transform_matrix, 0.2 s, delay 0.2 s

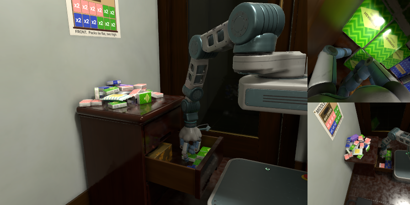R 422 -80 280, 1 -1 -100, 1 100 -1, 60, tips 0 -41 157, -23 0 97, 0 38 158, 15 0 129. Base. Camera 45 853 793, 52 -83 -23, -85 -52 -4
matrix: -1.000 0.014 0.014 0.422 0.014 1.000 -0.007 -0.080 -0.014 -0.007 -1.000 0.280; gripper: 0.060; thumb: 0.000 -0.041 0.157; index: -0.023 0.000 0.097; middle: 0.000 0.038 0.158; ring: 0.015 0.000 0.129
base: 0.000 0.000 0.000

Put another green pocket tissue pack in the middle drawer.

matrix: -1.000 0.006 0.014 0.422 0.006 1.000 -0.007 -0.081 -0.014 -0.007 -1.000 0.288; gripper: 0.063; index: -0.024 0.000 0.098; middle: 0.000 0.041 0.157; ring: 0.017 0.000 0.127
